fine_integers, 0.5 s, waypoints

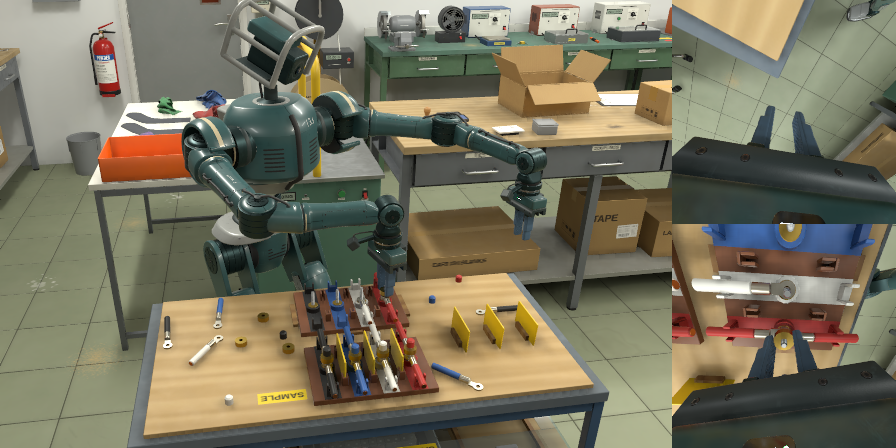R 505 0 73, 0 0 -100, -97 23 0, 25. L 574 444 110, 1 -1 -100, -96 28 -1, 26. Base. Camera 1486 -942 903, -70 56 -44, 63 78 0
50507,29,7258,19472,-24629,-58,2531,57422,44357,11012,-18853,25062,-187,2615,0,0,0

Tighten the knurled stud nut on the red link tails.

50455,-2,7358,19492,-24616,-58,4031,57412,44346,11018,-18962,24980,-187,2615,-10,2,-1
